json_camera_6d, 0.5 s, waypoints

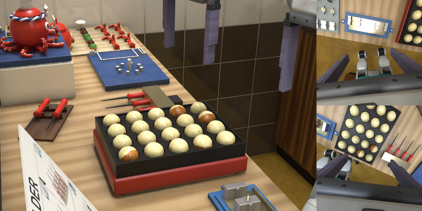R 67 -126 1022, -1 90 43, -59 -35 72, 128. L 269 -14 760, -1 90 43, -59 -35 72, 128. Base. Camera 571, 1 -90 -43
{"right": {"position": [0.067, -0.126, 1.022], "rotation": [-0.806, 0.252, -0.536, -0.592, -0.353, 0.724], "gripper": 0.128}, "left": {"position": [0.269, -0.014, 0.760], "rotation": [-0.805, 0.250, -0.537, -0.593, -0.353, 0.724], "gripper": 0.128}, "base": [0.000, 0.000, 0.000]}

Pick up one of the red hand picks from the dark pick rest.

{"right": {"position": [0.068, -0.127, 1.022], "rotation": [-0.805, 0.252, -0.537, -0.593, -0.353, 0.724], "gripper": 0.128}, "left": {"position": [0.269, -0.014, 0.760], "rotation": [-0.805, 0.251, -0.537, -0.593, -0.354, 0.724], "gripper": 0.128}, "base": [0.043, 0.002, 0.117]}
